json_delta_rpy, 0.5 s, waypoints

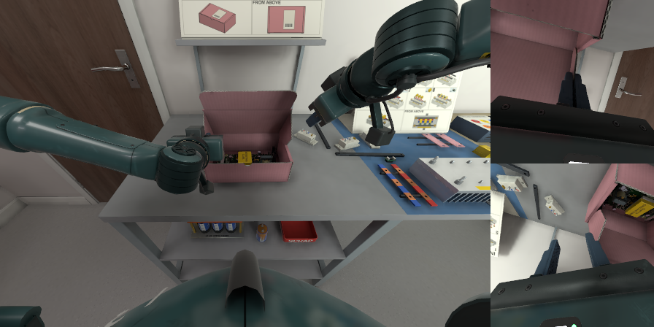R 474 -178 1008, 70 0 -71, -37 85 -37, 44. L 493 107 937, 94 3 -33, -3 100 1, 2. Base. Head 0 42. Camera 113 0 1182, 74 0 -67, 0 -100 0

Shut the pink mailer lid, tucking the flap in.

{"right": {"position": {"x": 30.4, "y": 30.9, "z": 70.1}, "rotation": {"roll": -11.9, "pitch": 28.8, "yaw": 27.9}, "grip": 0.51}, "left": {"position": {"x": 0.6, "y": 0.0, "z": 0.0}, "rotation": {"roll": 0.3, "pitch": -0.6, "yaw": 0.3}, "grip": 0.00}, "base": {"forward": 0.0, "left": -0.1, "turn_left": 0.0}}
